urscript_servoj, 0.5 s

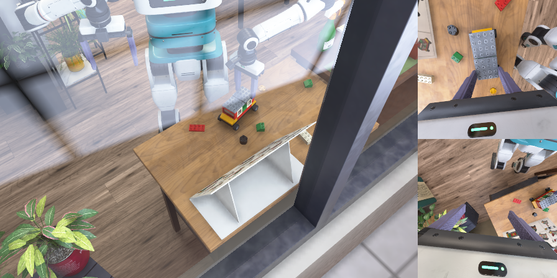R joints 99 50 -67 113 -71 115 -112, 377 -227 372, 0 0 -100, 0 100 0, 128. L joints 90 60 -111 133 -104 75 29, 315 228 107, 0 0 -100, -71 -70 0, 63. Torso joints 390. Base. Camera 1349 43 1215, -59 1 -81, 9 99 -5
servoj([1.7362, 0.8806, -1.1668, 1.9684, -1.2424, 2.0089, -1.9579]) # right
rq_move(0) # right
servoj([1.5715, 1.0517, -1.9337, 2.3213, -1.8215, 1.3086, 0.5097]) # left
rq_move(130) # left
set_torso([0.390])
set_base([0.000, 0.000, 0.0000])

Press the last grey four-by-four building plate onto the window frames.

servoj([1.5637, 1.0393, -1.9329, 2.3182, -1.8286, 1.3055, 0.5210]) # left
rq_move(150) # left
set_base([0.000, 0.000, -0.0003])
